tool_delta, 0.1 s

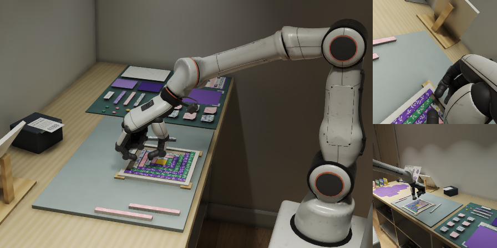R -86 726 1261, 1 100 1, -98 1 -18, 14, tips 24 42 155, 25 92 157, 9 62 105, -14 58 90, -30 56 84. Base. Camera 782, 2 43 90, 100 -6 0

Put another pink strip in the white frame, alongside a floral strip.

R545497499499501467499t500500500i499500500m500500501r500500501l501500501 B500500500
